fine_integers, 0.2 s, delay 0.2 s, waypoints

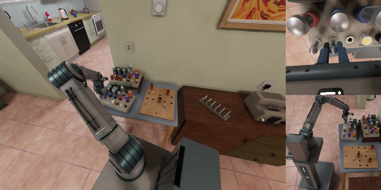R 514 -346 92, 0 0 -100, -100 -5 0, 18. Base. Head -67 47. Camera -45 77 773, 27 -63 -73, -92 -40 0
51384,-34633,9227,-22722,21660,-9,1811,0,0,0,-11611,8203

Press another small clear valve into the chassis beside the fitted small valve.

51379,-34548,8141,-22709,21778,-13,10,9,-2,3,-11600,8204
